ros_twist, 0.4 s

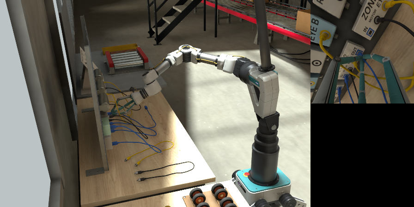R 896 -266 89, 91 1 -41, -41 3 -91, 2, tips 0 -5 198, 8 3 199, -8 4 199. Base. Camera 1006 1560 986, -18 -88 -43, -97 23 -7

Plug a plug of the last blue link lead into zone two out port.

twist: {linear: {x: 0.005, y: 0.001, z: 0.001}, angular: {x: -0.01, y: -0.02, z: 0.00}}
gripper: {position: 0.000}
thumb: {thumb_x: 0.000, thumb_y: 0.000, thumb_z: 0.000}
index: {index_x: -0.002, index_y: -0.001, index_z: 0.000}
middle: {middle_x: 0.000, middle_y: 0.000, middle_z: 0.000}
cmd_vel: {linear: {x: 0.000, y: 0.000}, angular: {z: 0.000}}
